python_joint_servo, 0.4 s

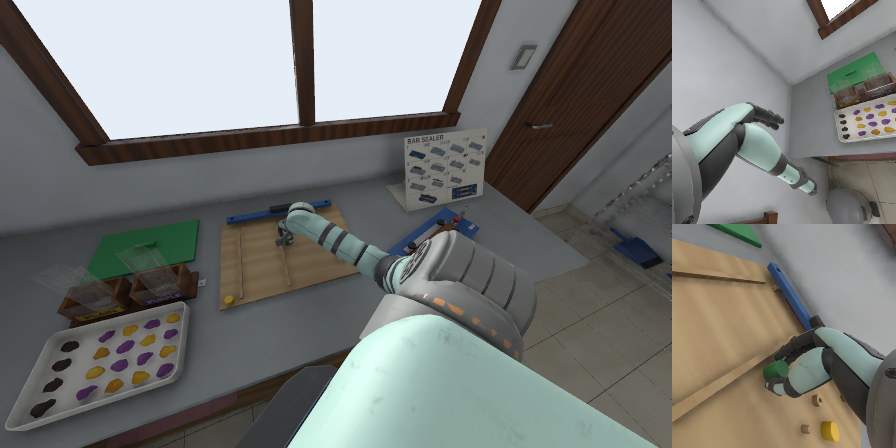R joints 14 31 -3 90 38 -76 46, 504 -380 831, 0 0 -100, 97 -26 0, 26, tips 13 20 104, 20 58 106, 5 58 105. L joints 13 130 20 107 143 -83 55, 387 328 1344, 0 0 -100, -100 0 0, 81, tips 13 10 103, 18 -89 104, 3 -90 105. Torso joints 318. Base. Head -52 44. Camera 71 -65 1449, 40 -57 -72, -79 -62 4
right.servo_j([0.253, 0.534, -0.056, 1.571, 0.668, -1.333, 0.799])
right.gripper.move(0.026)
right.move_thumb(0.013, 0.020, 0.104)
right.move_index(0.020, 0.058, 0.106)
right.move_middle(0.005, 0.058, 0.105)
left.servo_j([0.222, 2.271, 0.355, 1.866, 2.498, -1.442, 0.968])
left.gripper.move(0.081)
left.move_thumb(0.013, 0.010, 0.103)
left.move_index(0.018, -0.089, 0.104)
left.move_middle(0.003, -0.090, 0.105)
torso.move(0.318)
base.move(0.000, 0.000, 0.000)
head.move(-0.906, 0.767)

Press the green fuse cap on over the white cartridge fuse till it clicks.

right.gripper.move(0.012)
right.move_thumb(0.013, 0.026, 0.105)
right.move_index(0.020, 0.048, 0.106)
right.move_middle(0.005, 0.051, 0.105)
